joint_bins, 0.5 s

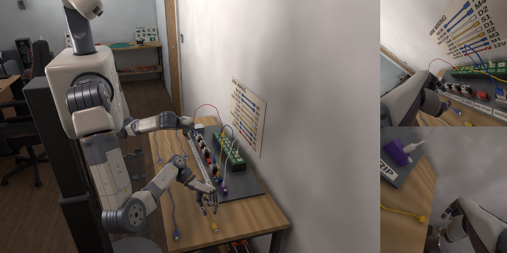R joints 8 30 -55 105 -32 -96 60, 414 -253 88, 0 -57 -82, 95 -24 17, 11, tips 15 28 125, 15 65 125, 6 43 74, -10 40 66, -21 39 60. L joints 5 6 -46 116 -52 -110 71, 428 135 215, 20 26 -95, -64 -69 -33, 13, tips 15 -27 124, 15 -66 125, 6 -44 74, -10 -40 66, -22 -39 59. Torso joints 885. Base. Camera 214 -924 850, 17 86 -48, 98 -22 -4

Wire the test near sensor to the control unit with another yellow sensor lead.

135 126 122 113 132 135 111 29 128 128 128 128 128 128 128 128 128 128 128 128 128 128 128 131 143 118 109 145 132 88 36 128 128 128 128 128 128 128 128 128 128 128 128 128 128 128 129 128 128 128
